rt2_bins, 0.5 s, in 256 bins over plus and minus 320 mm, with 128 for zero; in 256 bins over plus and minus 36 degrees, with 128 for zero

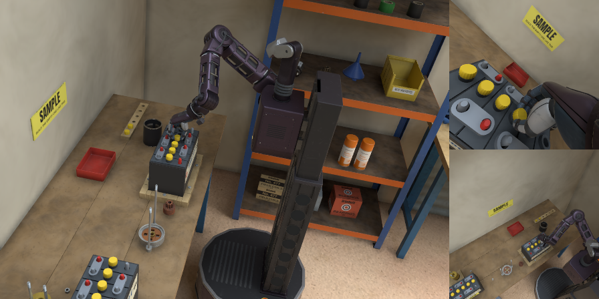R 405 73 973, 0 0 -100, 100 1 0, 17, tips 13 24 104, 20 53 105, 6 54 106, -8 36 47, -18 35 43. Base. Camera 133 1497 2011, 5 -80 -59, -98 -15 13

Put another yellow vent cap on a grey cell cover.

0 128 128 128 128 128 128 248 128 127 129 128 129 128 128 129 129 128 128 128 128 128 128 128 128 128
